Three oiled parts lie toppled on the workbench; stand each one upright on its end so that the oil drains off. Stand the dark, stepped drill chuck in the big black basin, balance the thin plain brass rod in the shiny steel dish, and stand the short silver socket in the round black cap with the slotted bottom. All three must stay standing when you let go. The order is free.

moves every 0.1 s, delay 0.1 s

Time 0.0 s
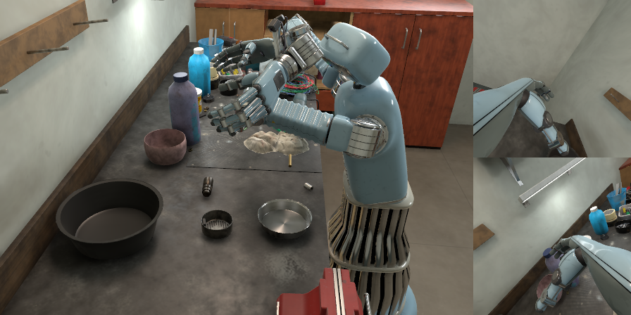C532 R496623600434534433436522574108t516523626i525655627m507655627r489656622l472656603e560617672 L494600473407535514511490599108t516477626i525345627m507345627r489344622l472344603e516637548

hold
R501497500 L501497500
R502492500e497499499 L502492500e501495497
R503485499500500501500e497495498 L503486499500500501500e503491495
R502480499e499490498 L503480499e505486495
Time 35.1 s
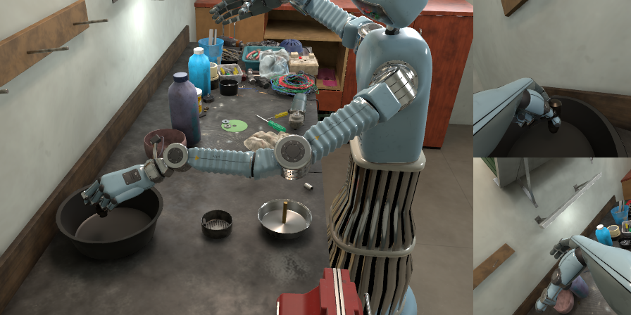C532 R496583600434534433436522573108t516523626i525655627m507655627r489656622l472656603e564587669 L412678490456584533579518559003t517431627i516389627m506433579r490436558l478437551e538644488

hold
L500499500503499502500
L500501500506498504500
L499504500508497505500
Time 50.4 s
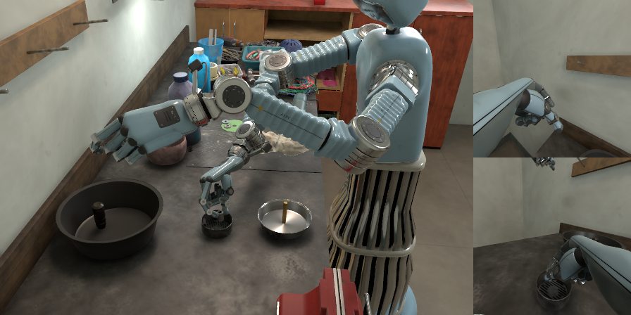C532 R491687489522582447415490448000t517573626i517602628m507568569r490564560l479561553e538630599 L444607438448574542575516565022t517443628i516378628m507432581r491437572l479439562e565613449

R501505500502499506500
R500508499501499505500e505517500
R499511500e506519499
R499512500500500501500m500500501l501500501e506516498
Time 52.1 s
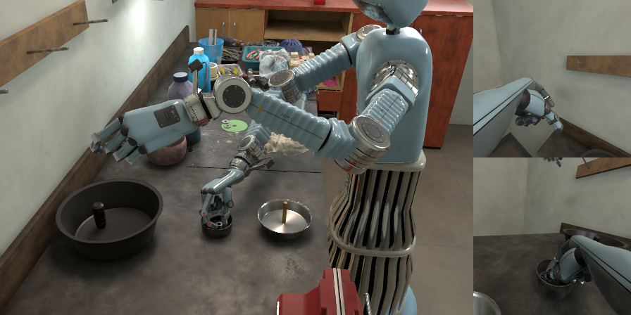C532 R490697488515585449417483447000t517573626i517602628m507568572r491564563l479561555e543644598 L444606438448574542575516565022t517443628i516378628m507432581r491437572l479439562e565613449

Rt500496502
Rt500499501i500502500
hold
hold
Ri500501500
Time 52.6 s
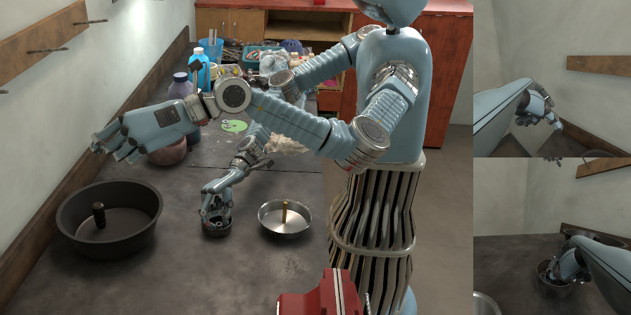C532 R490697488515585449417483447003t517569628i516607628m507568572r491564563l478561556e543644598 L444606438448574542575516565022t517443628i516378628m507432581r491437572l479439562e565613449

hold
hold
hold
Rt500501500
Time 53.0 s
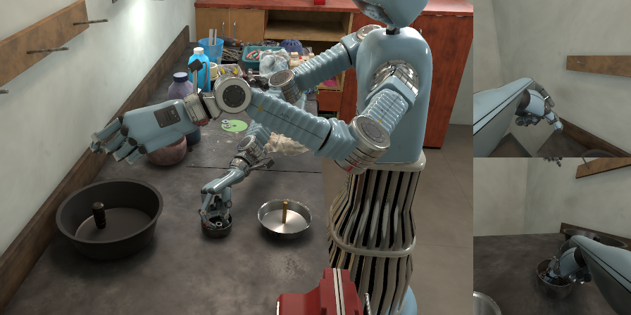C532 R490697488515585449417483447006t518567628i516607628m507570572r491564563l478561556e543644598 L444606438448574542575516565022t517443628i516378628m507432581r491437572l479439562e565613449

Rt500503499
hold
R500499501t499501500
R500491501t499505499m500498500
R500482501t499503500r499500499e496493506
R501473500i500501500m500498503r500500502l501500502e493488508
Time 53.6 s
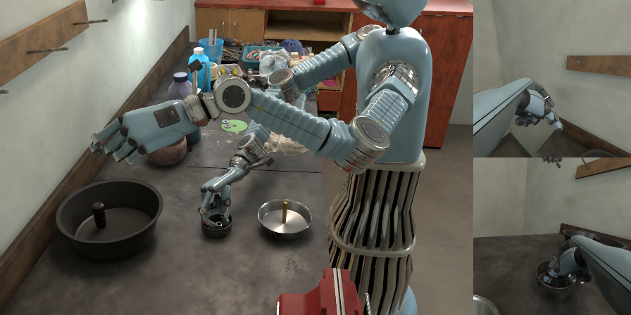C532 R490694488515585449417483447005t518568628i516607628m506571572r491564563l478561556e543643598 L444607438448574542575516565022t517443628i516378628m507432581r491437572l479439562e565613449

R501466501t498502500m501498505e490480509
R501461506m501500504r500500503l501500502
R502457512t498501500r500500503l501500502
R504457521m500498507l501500502
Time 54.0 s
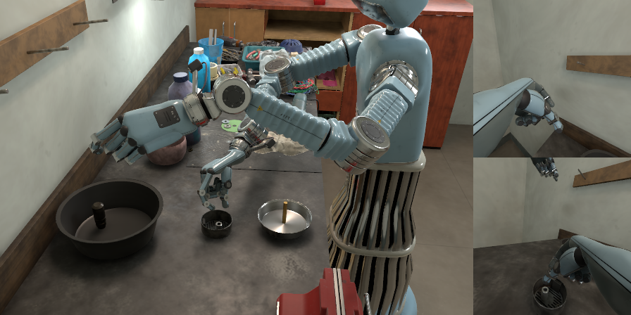C532 R491679490515585449417483447004t518569628i516608628m507571574r491564566l479561559e539635603 L444607438448574542575516565022t517443628i516378628m507432581r491437572l479439562e565613449

R504459528t498499500m500498507r500500503l501500502
R504463529t498500500r499500503l501500502
R504467528i500499500l501500502
R504473524t498501499r500500502
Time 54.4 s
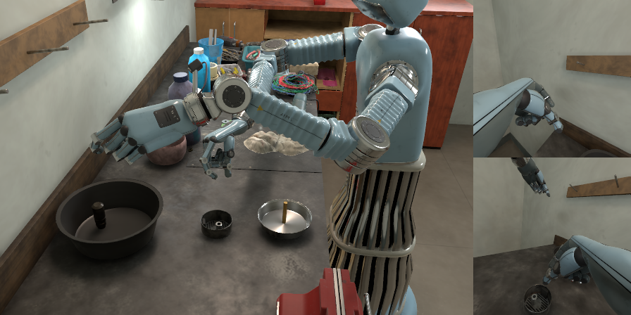C532 R492662502515584449416483448004t518568629i516608628m507569577r490563570l479561561e536623616 L444606438448574542575516565022t517443628i516378628m507432581r491437572l479439562e565613449

R503479519l501500501
R502489512t498500500
R501496504t498500500
hold
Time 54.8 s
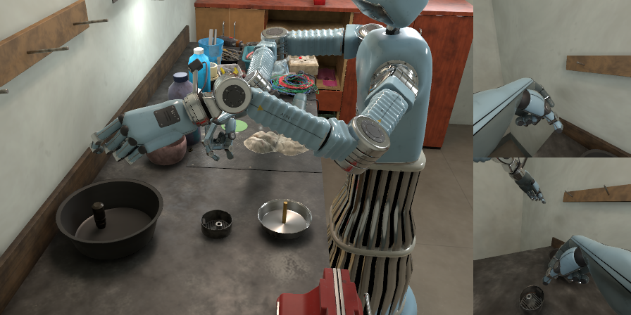C532 R493655509515584449417483447005t518567629i516608628m506570578r491563571l479561563e536615625 L444606438448574542575516565022t517443628i516378628m507432581r491437572l479439562e565613449

R500500500t498501500m501500502
hold
hold
Rm500499503
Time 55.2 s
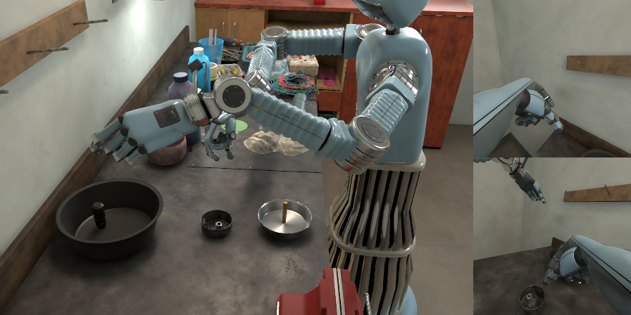C532 R493654508516584449417483447005t518568629i516608628m507570578r491563571l480561563e536615625 L444606438448574542575516565022t517443628i516378628m507432581r491437572l479439562e565613449

hold
Rm500500502
hold
hold
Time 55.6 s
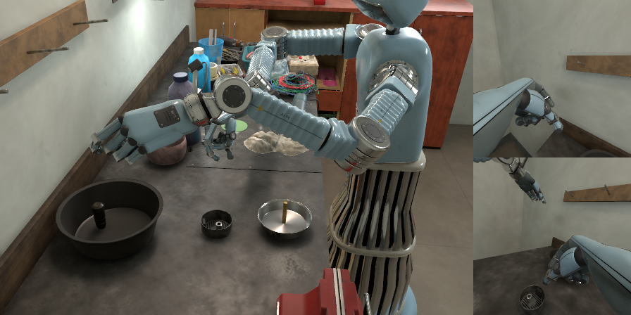C532 R493655508516584449417483447005t518568629i516608628m506569578r491563571l480561563e536615625 L444606438448574542575516565022t517443628i516378628m507432581r491437572l479439562e565613449

done
